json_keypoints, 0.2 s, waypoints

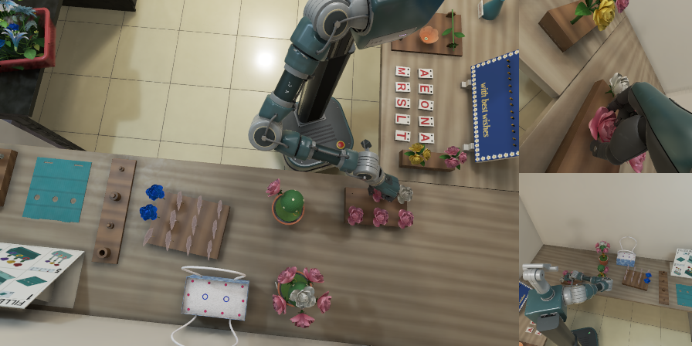R 482 -25 57, 29 -10 -95, 33 94 0, 23, tips 15 19 125, 15 70 126, 6 44 74, -10 40 66, -22 39 60. Base. Camera 555 -484 1238, -22 6 -97, 28 96 0
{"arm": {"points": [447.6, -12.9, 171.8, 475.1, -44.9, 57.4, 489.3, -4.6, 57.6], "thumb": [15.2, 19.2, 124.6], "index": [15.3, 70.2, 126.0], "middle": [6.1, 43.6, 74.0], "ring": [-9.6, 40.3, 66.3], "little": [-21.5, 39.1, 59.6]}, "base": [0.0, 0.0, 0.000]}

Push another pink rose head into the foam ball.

{"arm": {"points": [448.0, -12.6, 177.3, 478.4, -36.5, 63.0, 486.9, -12.4, 63.0], "thumb": [15.2, 24.8, 123.5], "index": [15.4, 64.3, 123.9], "middle": [6.1, 43.6, 71.0], "ring": [-9.6, 40.2, 63.9], "little": [-20.5, 39.1, 56.7]}, "base": [0.1, -0.1, 0.000]}
